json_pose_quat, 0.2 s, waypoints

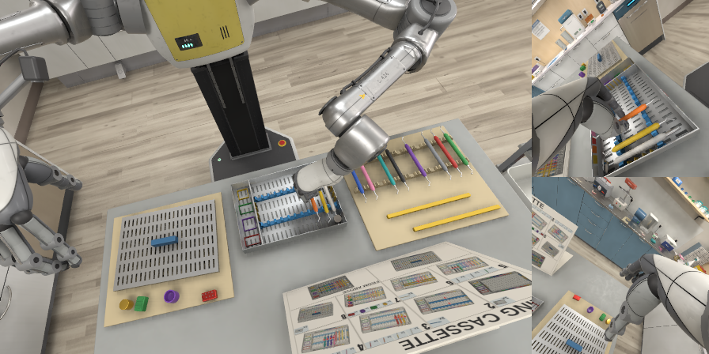R 680 -207 395, 0 0 -100, 100 0 0, 104, tips 9 -10 133, 25 112 135, 7 113 135, -11 113 131. L 576 174 53, 0 0 -100, -2 100 0, 0, tips 17 -39 134, 17 -62 135, 7 -47 72, -11 -45 64. Base. Camera 882 86 721, -50 -2 -87, 21 97 -15
{"right": {"position": [0.680, -0.207, 0.395], "rotation": [0.000, -0.707, -0.707, 0.001], "gripper": 0.104, "thumb": [0.009, -0.010, 0.133], "index": [0.025, 0.112, 0.135], "middle": [0.007, 0.113, 0.135], "ring": [-0.011, 0.113, 0.131]}, "left": {"position": [0.576, 0.174, 0.053], "rotation": [0.001, 0.009, -1.000, -0.002], "gripper": 0.000, "thumb": [0.017, -0.039, 0.134], "index": [0.017, -0.062, 0.135], "middle": [0.007, -0.047, 0.072], "ring": [-0.011, -0.045, 0.064]}, "base": [0.000, 0.000, 0.000]}

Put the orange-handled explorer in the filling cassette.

{"left": {"position": [0.575, 0.182, 0.052], "rotation": [0.004, 0.008, -0.998, 0.068], "thumb": [0.017, -0.042, 0.133], "index": [0.017, -0.059, 0.134], "ring": [-0.011, -0.045, 0.063]}}
